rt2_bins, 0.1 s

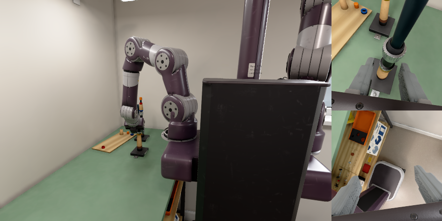R 287 -193 288, 24 36 -90, 51 -84 -20, 94. L 329 459 144, 71 11 -70, 15 -99 0, 45. Base. Camera -539 104 504, 94 21 -25, 22 -98 0

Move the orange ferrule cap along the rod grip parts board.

0 128 128 128 128 128 128 0 114 126 129 128 128 128 134 128 128 128
